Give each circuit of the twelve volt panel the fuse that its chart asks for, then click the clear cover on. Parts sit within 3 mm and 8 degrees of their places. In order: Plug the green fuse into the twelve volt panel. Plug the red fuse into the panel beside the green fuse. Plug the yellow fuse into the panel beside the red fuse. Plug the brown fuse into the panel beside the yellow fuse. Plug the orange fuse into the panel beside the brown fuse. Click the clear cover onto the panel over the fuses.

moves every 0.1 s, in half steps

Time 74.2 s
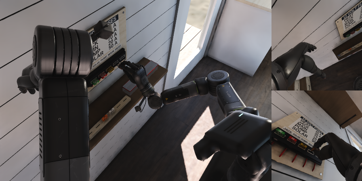C551 R487682432422491561508400495001t511539623i524552625m508558626r490543556l478542551e598690415 L457600326500600500579500439096t515512623i521394624m504394625r487393622l472396602e481601249

R498498499482498515500
R496498499477498518500t513540476m496475484e478510497
R496496499477498518500
R497496498479498517500
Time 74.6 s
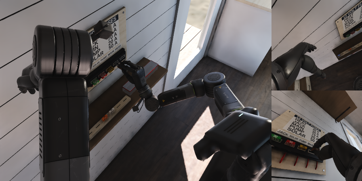C551 R486682432422490562520402509001t511539623i524552625m508558626r490543556l478542551e594692414 L457600326500600500579500439096t515512623i521394624m504394625r487393622l472396602e481601249

R497496500482498515500t514540475
R494496501490500508500
R493498503
R493498503
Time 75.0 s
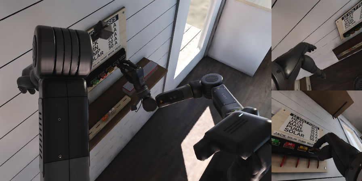C551 R485682433422491562524404516001t511539623i524552625m508558626r490543556l478542551e591694413 L457600325500600500579500439096t515512623i521394624m504394625r487393622l472396602e481601249

R492498504t515540475m497474483
R492496504
R491496506
R491496506
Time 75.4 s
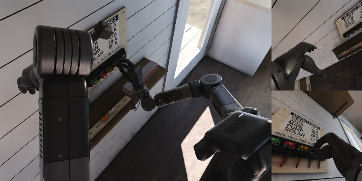C551 R483681434422491562524404516002t511538623i524552625m506557626r490543556l478542551e590694413 L458600325500600500579500439096t515512623i521394624m504394625r487393622l472396602e481601249

R490498508t516541475
R490498508
R493498507499500502500
R495498504
hold
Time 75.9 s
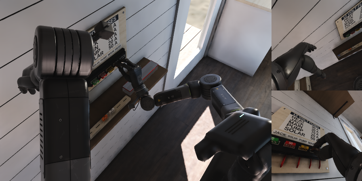C551 R483681435422490562524404516002t512538623i524552625m506557626r490543556l478542551e589695413 L458600325500600500579500439096t515512623i521394624m504394625r487393622l472396602e481601249

Rt517541474
hold
R494498505
R491500506
R486500510
R482500515
R479500517
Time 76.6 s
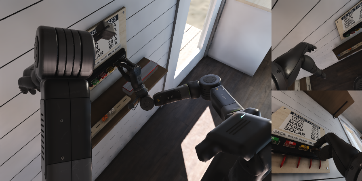C551 R482681435422490562525404515002t512538623i524552625m506557625r490543556l478542551e588695413 L458600325500600500579500439096t515512623i521394624m504394625r487393622l472396602e481601250

R479500517t510541474i494478488m498477486
hold
hold
hold
R495500507t508532484i496483491m498482490
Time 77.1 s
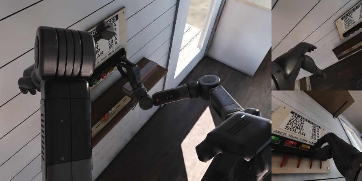C551 R481681435422490562525404516001t510539622i523552625m507557625r490543556l478542551e587695413 L458600325500600500579500439096t515512623i521394624m504394625r487393622l472396602e481601249

R503500500t503512496i499494497m499493497
R504500498t500499500i500501500m499500500
R505500496t500499500m499501500e505492503
R512500486498498496500t500498500i500501500m500501500
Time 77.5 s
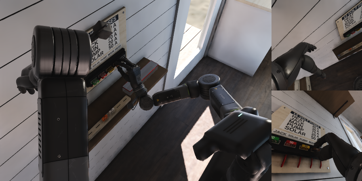C551 R481682435422491562525404516006t510537623i524555626m507560626r490543556l478542551e588695413 L457600325500600500579500439096t515512623i521394624m504394625r487393622l472396602e481601249

R519500477496498492500t500498499i500501499m500501499
R520498468490498483500t501494500i500506499m500504499r500499501l500499501
R517498465487496474500t503493501i500510499m500506498r500499502
R509498462483496469500t504494502r500498506l501498505
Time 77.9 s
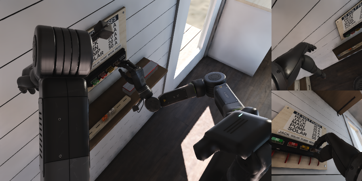C551 R485683430421502561514404522015t511532623i524560625m507564625r490542557l478541551e594692414 L457600326500600500579500439096t515512623i521394624m504394625r487393622l472396602e481601249

R504500459481496467500i500505501m500502500r500499504l501499503
R498504454480494466500t502499501m500499501r500498507l501498506
R493506454481494465500r500499505e503472507
R488508450481494465500t501500500i500499500l500499504
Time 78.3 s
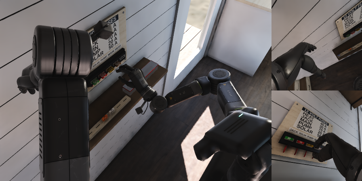C551 R484685421423531556489407536022t514529624i524565626m507565626r490540565l479539558e597688415 L457600325500600500579500439096t515512623i521394624m504394625r487393622l472396602e481601250

R487510449481494465500t501500500r500500502
R482512449478494465500
R480512449480496466500
R477516450480496466500e454474502
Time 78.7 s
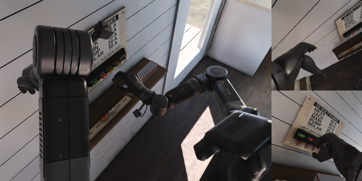C551 R481689411432556547466419548021t515529624i524565626m507565626r490540566l478539559e592684416 L457600325500600500579500439096t515512623i521394624m504394625r487393622l472396602e481601250

R477520450481494465500e454478499
R476520451481494465500e451478497
R476524451479496463500e445480495
R473524454480496466500
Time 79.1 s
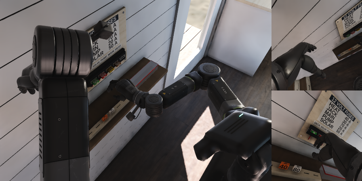C551 R476695401446576536447436556021t515529624i524565626m507565626r490540566l478539559e582680416 L457600325500600500579500439096t515512623i521394624m504394625r487393622l472396602e481601249

R472528456480496466500
R473528459480494466500
R474530460480494466500
R476532464480494466500
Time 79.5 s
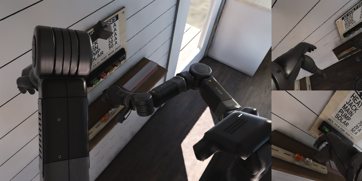C551 R472701394462589524434455561021t515529624i524565626m507565626r490540566l478539559e571677413 L457600325500600500579500439096t515512623i521394624m504394625r487393622l472396602e481601250

R477534467481496465500e448486483
R478534472481496465500e452486481
R482536477481496467500e457492482
R485534482482496473500
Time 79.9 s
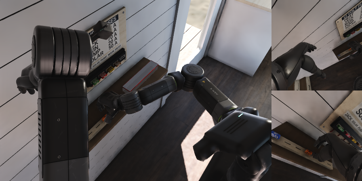C551 R468708388484598511425480563021t515529624i524565626m507565626r490540566l478539559e562675410 L457600325500600500579500439096t515512623i521394624m504394625r487393622l472396602e481601249

R490536486486496475500
R493532493491498484500
R496532495
R500522497
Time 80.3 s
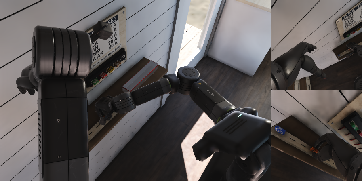C551 R467715386496600504422494562021t515529624i524565626m507565626r490540566l478539559e558677407 L457600325500600500579500439096t515512623i521394624m504394625r487393622l472396602e481601250

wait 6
R503498500
hold
hold
hold
R503502500500498500500
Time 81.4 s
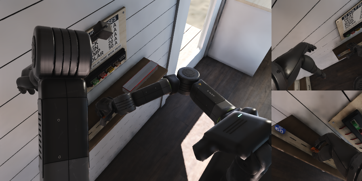C551 R467717386495600504422494562021t515529624i524565626m507565626r490540566l478539559e558678407 L457600325500600500579500439096t515512623i521394624m504394625r487393622l472396602e481601250

R506506499t500502500i500496500m500497500
Rt500505500i500494500m500494500
Ri500494500
Rt500504500i500494500m500494500
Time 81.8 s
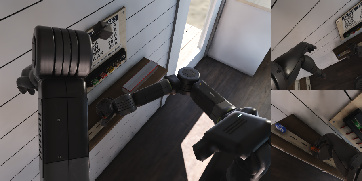C551 R467718386495600504422494562012t515533624i524559626m507560626r490540566l478539559e558679408 L457600325500600500579500439096t515512623i521394624m504394625r487393622l472396602e481601250

Rt500504500i500494500m500494500
Rt500504500i500494500m500494500
Rt500504500i500499499m499499499
Rt501508497i498494497m499495497
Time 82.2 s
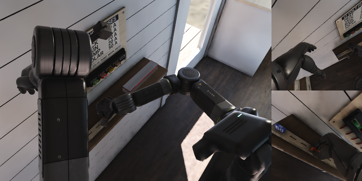C551 R467718386495600504422494562006t515535625i525556626m507556626r490540566l478539559e558679408 L457600325500600500579500439096t515512623i521394624m504394625r487393622l472396602e481601250

Rt503526489i496486494m498487493r500500498l501501498
Rt506539477i495477489m498478487r500500497
R503494500t507542474i495475488m498477486l501501497
R503480500499500502500i495475487m499477486r500500497
